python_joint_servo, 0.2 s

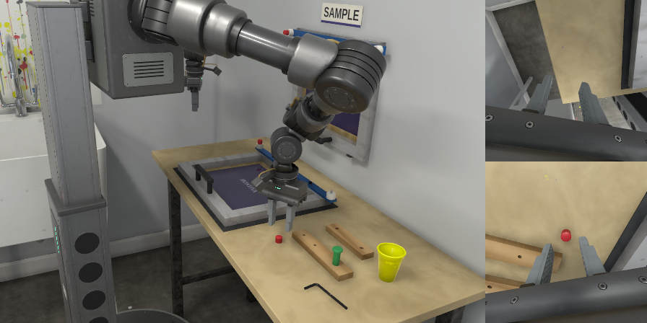R joints 72 58 -121 124 -54 -32 124, 302 -362 51, 0 0 -100, -41 91 0, 38. L joints 90 53 -110 124 -73 -12 129, 400 340 171, 0 0 -100, -50 -87 0, 40. Torso joints 879. Base. Camera -285 -1127 602, 49 79 -37, 86 -51 3
right.servo_j([1.256, 1.015, -2.107, 2.163, -0.939, -0.564, 2.159])
right.gripper.move(0.038)
left.servo_j([1.564, 0.931, -1.925, 2.166, -1.272, -0.206, 2.250])
left.gripper.move(0.040)
torso.move(0.879)
base.move(0.000, 0.000, 0.000)

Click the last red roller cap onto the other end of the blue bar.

right.servo_j([1.225, 1.009, -2.106, 2.133, -0.908, -0.572, 2.127])
